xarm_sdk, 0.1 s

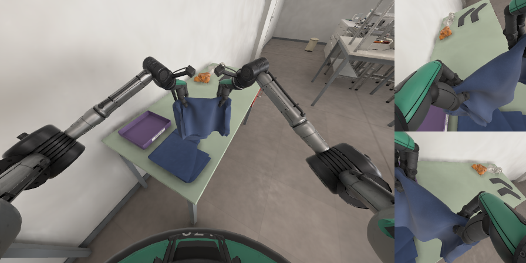R 593 -97 1117, -1 21 -98, 98 17 3, 3, tips 14 32 124, 21 49 125, 4 52 125, -12 44 120, -27 78 110. L 596 55 1112, -1 -20 -98, -98 18 -2, 2, tips 20 -33 124, 22 -52 126, 2 -49 124, -11 -44 120, -27 -49 109. Base. Head 0 46. Camera 87 3 1459, 69 0 -73, 0 -100 0
right.set_servo_cartesian([592.7, -97.1, 1117.0, 178.2, -11.8, 100.2])
right.set_gripper_position(29)
right.move_thumb(14.1, 32.0, 123.7)
right.move_index(21.3, 48.8, 125.2)
right.move_middle(3.7, 51.8, 124.5)
right.move_ring(-12.0, 43.7, 120.0)
right.move_little(-27.1, 78.4, 109.6)
left.set_servo_cartesian([596.0, 55.5, 1112.1, -178.7, -11.6, -100.7])
left.set_gripper_position(21)
left.move_thumb(19.5, -33.2, 124.2)
left.move_index(22.0, -52.3, 126.3)
left.move_middle(2.0, -48.6, 124.2)
left.move_ring(-11.4, -44.4, 120.2)
left.move_little(-27.3, -48.7, 109.4)
base.move(0.0, 0.0, 0.0)
head.move(-0.1, 45.8)

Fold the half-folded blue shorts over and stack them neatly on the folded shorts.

right.set_servo_cartesian([592.2, -99.8, 1117.6, 178.2, -11.9, 100.2])
right.set_gripper_position(0)
right.move_thumb(20.4, 73.4, 101.9)
right.move_index(17.9, 23.9, 111.1)
right.move_middle(5.3, 41.4, 118.6)
right.move_ring(-11.6, 42.2, 119.1)
right.move_little(-27.0, 78.2, 109.6)
left.set_servo_cartesian([595.5, 53.2, 1112.9, -178.7, -11.4, -100.7])
left.set_gripper_position(0)
left.move_thumb(21.2, -76.4, 100.0)
left.move_index(17.8, -23.7, 111.4)
left.move_middle(4.9, -39.5, 119.2)
left.move_ring(-11.2, -42.8, 118.5)
left.move_little(-27.6, -48.7, 109.3)
base.move(0.0, 24.3, -1.5)
head.move(0.0, 45.8)
